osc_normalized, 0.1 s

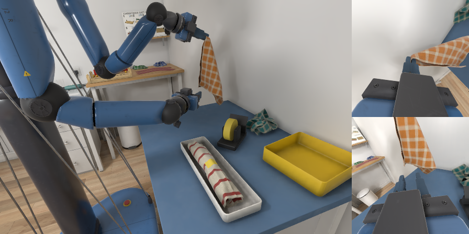R 504 -10 161, 65 76 -7, 75 -65 -9, 30. L 591 80 375, 89 22 -41, -39 -10 -91, 2. Base. Camera 275 -688 397, 18 89 -42, 97 -24 -10

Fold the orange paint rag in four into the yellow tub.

[0.020, 0.035, -0.001, 0.024, 0.009, 0.045, 0.36, 0.000, 0.000, 0.000, 0.000, 0.000, 0.000, 1.00, 0.000, 0.000, 0.000]
